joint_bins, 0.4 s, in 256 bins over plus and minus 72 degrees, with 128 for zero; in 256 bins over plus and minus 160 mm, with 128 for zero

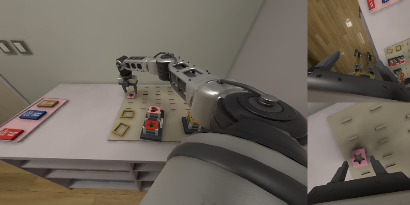R joints 87 38 -99 43 -92 77 -115, 597 -415 914, 8 -13 -99, -85 -52 0, 65. L joints 144 13 -134 40 -37 115 -162, 481 206 1340, 0 0 -100, 0 -100 0, 110. Torso joints 430. Base. Head -50 40. Camera 95 -65 1313, 49 -59 -64, -77 -64 0

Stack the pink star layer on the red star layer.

128 128 128 127 128 128 128 150 128 128 128 128 128 128 128 255 128 128 128 128 128 128
